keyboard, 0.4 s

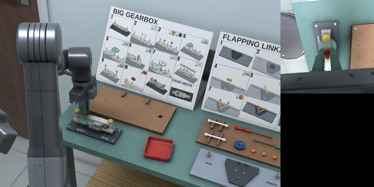R -170 1110 1203, 0 100 0, 39 0 92, 12. Base. Camera 1195, 1 65 76, 100 -2 0

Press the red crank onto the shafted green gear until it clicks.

> f8 x12
